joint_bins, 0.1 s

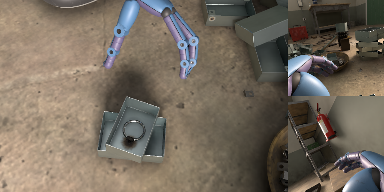R joints 59 5 -88 31 -123 -39 -102, 912 100 358, 27 95 -18, 94 -22 27, 116, tips 15 -27 139, 23 111 142, 6 111 142, -11 111 137. L joints -19 12 2 96 131 79 -24, 286 556 190, 40 48 -78, 58 -79 -19, 116, tips 15 27 139, 23 -111 142, 6 -111 142, -11 -111 138. Torso joints 190. Camera 513 779 615, -37 -36 -86, -76 65 6

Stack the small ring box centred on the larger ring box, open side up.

done
